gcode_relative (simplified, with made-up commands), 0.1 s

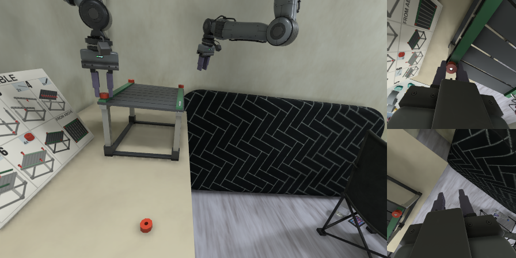R 374 -313 303, 20 -10 -98, -1 -100 10, 36. L 278 290 231, 0 0 -100, -45 -89 0, 27. Base. Camera -288 524 381, 57 -71 -40, -74 -66 12

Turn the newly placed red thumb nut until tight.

T2 G91 G1 X0.0 Y-0.1 Z0.0 A0.4 B-0.1 C-12.4 S19.1
